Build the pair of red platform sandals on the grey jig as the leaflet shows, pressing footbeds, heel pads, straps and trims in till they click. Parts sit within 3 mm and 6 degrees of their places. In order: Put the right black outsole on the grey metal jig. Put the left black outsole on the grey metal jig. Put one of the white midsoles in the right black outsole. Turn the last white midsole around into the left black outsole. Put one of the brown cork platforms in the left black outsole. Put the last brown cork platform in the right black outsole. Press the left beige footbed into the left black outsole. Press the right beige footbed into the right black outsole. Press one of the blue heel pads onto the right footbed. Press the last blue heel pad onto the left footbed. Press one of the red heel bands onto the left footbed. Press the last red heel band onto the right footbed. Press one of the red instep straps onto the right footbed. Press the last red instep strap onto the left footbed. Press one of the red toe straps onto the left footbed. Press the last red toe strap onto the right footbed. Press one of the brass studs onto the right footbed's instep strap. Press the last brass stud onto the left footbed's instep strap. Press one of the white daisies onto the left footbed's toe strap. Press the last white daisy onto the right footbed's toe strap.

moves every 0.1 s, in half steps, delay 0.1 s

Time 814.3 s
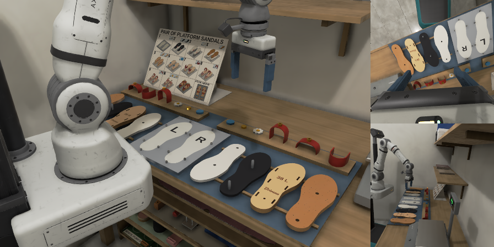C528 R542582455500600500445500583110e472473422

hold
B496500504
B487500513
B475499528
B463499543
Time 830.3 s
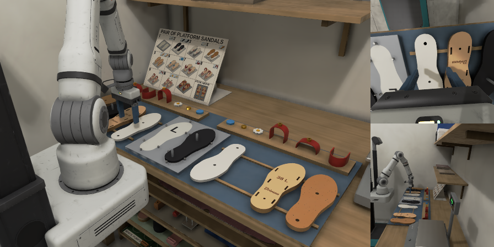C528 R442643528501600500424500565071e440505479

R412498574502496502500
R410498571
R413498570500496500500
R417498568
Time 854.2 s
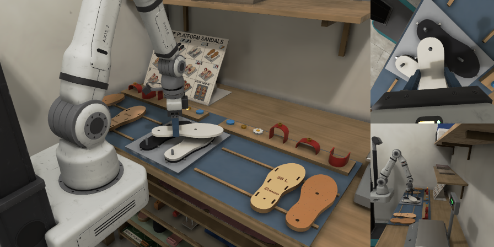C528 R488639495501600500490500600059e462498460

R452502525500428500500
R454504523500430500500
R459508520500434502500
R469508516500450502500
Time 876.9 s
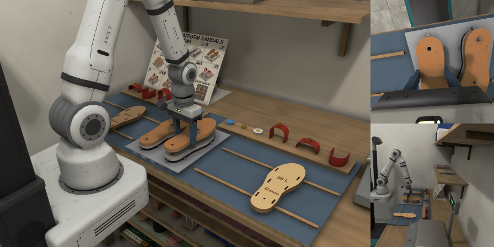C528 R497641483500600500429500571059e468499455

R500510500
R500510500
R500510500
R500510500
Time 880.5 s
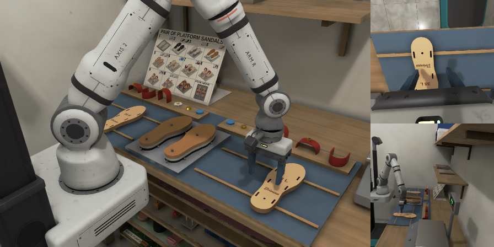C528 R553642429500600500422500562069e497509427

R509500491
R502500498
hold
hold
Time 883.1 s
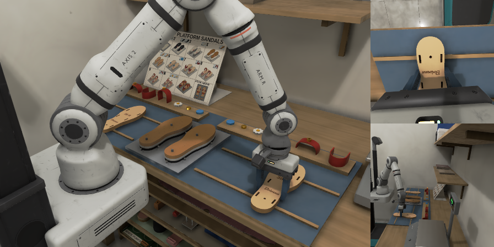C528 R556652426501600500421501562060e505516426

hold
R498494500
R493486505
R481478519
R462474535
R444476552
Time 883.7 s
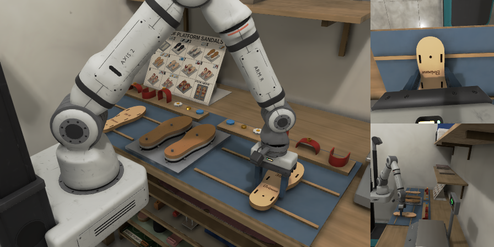C528 R554650428501600500421501562060e503514427

R427480566
R420482573
R420484573
R420484573
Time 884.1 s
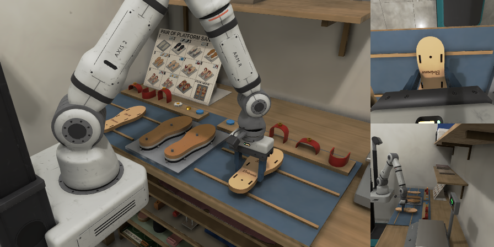C528 R540646441501600500421501562060e493507434

R420484573
R420484575
R420484575
R420484575
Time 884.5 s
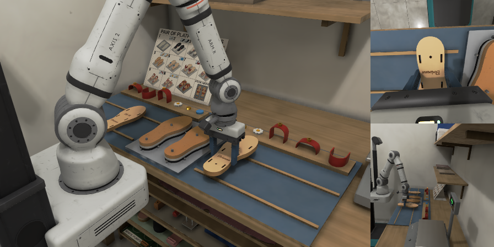C528 R524642456501600500421501562060e483502442

R418484573
R418486573
R420490575
R420494577
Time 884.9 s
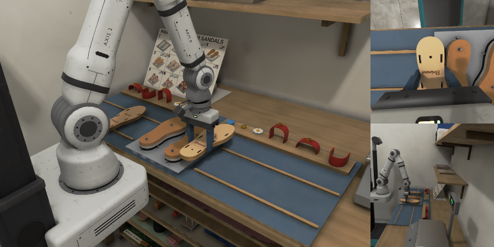C528 R507639472501600500421501562060e471498448

R420498577
R418500575
R420502575502502502500
R422504573
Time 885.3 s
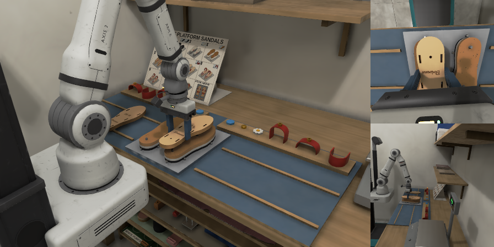C528 R490639487501600500421501562060e462497456

R429508568
R446508552
R464506535
R483504518
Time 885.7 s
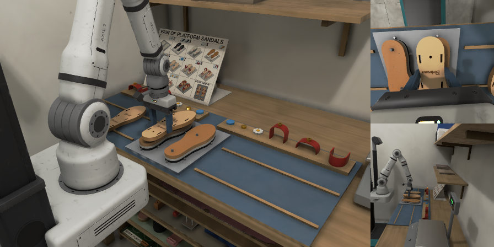C528 R476640501501600500422501562060e456499464

hold
hold
hold
R500500500
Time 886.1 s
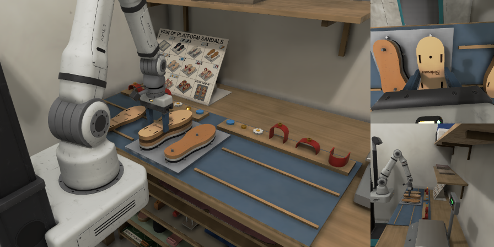C528 R474641503500600500422500562060e455499465

R498504500
R498508500
R500510500500502498500
R500510500
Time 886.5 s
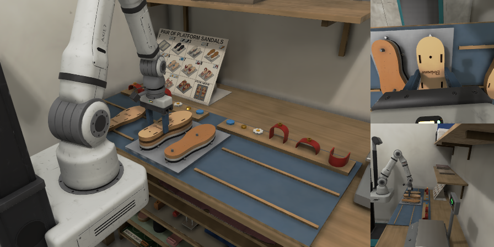C528 R474642503500600500422500562060e455500466

R500510500
R500510498
R500510500
R500508500
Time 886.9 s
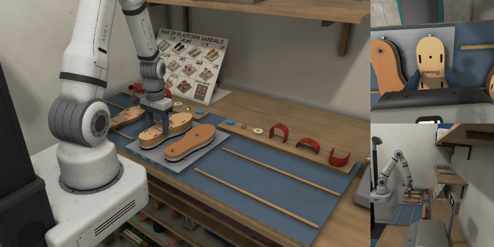C528 R474644503501600500422500563060e456501468

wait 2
R500504500
R500500500500500500514
R500500500500500500510
hold
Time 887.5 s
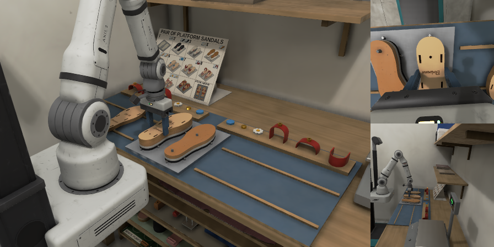C528 R474644503501600500422500563062e456501468

hold
R500498500
R500488500
R500478500
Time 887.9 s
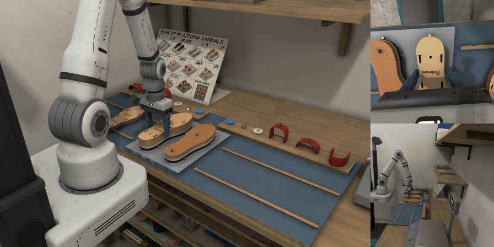C528 R473644503501600500422500563070e456501468

R495464503
R484458510
R466468525500502500500
R445486540500504500500
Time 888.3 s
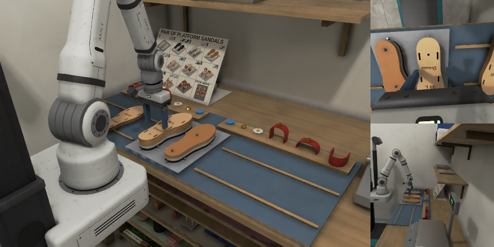C528 R471637505501600501422500563070e453498463

R429502554500504500500
R420512561500504502500
R418516562500504502500
R418516562500506502500
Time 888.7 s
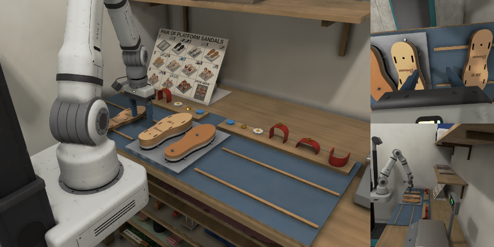C528 R457637516501600500424500565070e446499467

R416516562
R416516562502504500500
R420516561502506500500
R427514556502506502500
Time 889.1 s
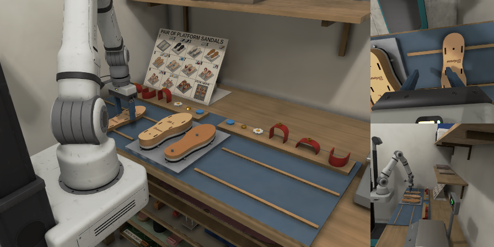C528 R439641529501600500427501568070e438504477

R443510542
R464506527500502502500
R482504513
hold
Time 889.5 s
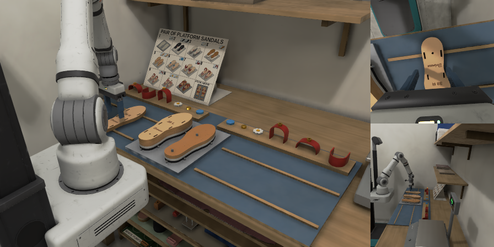C528 R429642537500600500428500570070e432508483

hold
hold
R500504500
R500510500
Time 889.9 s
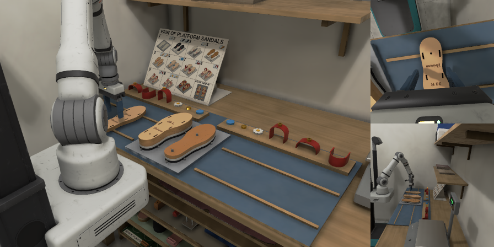C528 R429643538500600500429500570070e431508484

R500518500
R500522500
R500526500
R500528500
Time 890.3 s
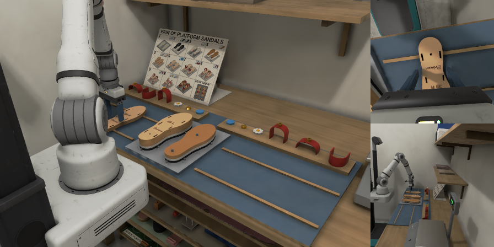C528 R429647538500600500429500570070e431510486

R500526500
R500520500
R500514500
R500508500
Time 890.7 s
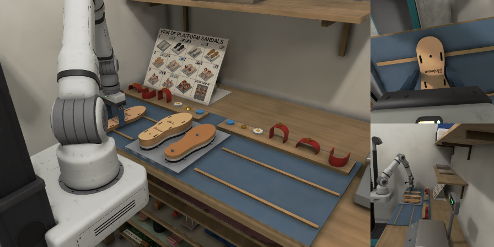C528 R429652538500600500429500570070e431513490

hold
hold
R500500500500500500460
R500500500500500500460
R500500500500500500460
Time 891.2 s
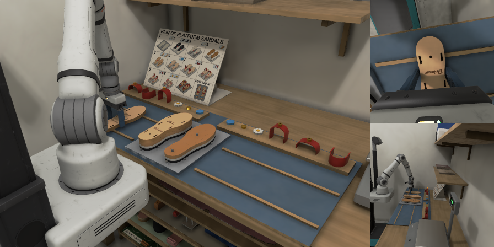C528 R429652538500600500429500570069e431514490

R500500500500500500460
R500500500500500500490
R500500500500500500490
R500500500500500500490
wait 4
R500492498
R505484495
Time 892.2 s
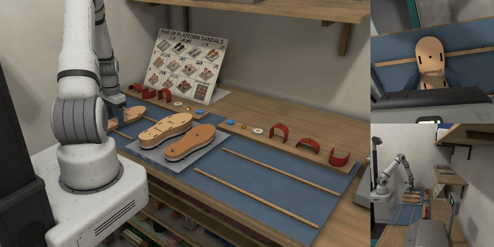C528 R429652538500600500429500570060e431514490

R521474483
R539466469
R559462454
R573462442
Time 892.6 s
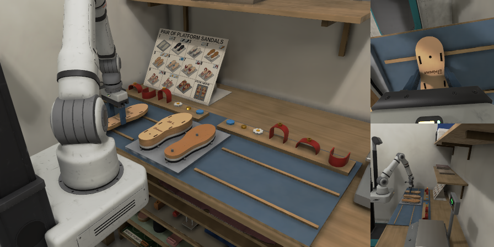C528 R433648534500600500428499570060e434510486

R581462435
R583464436
R583472436
R585480434
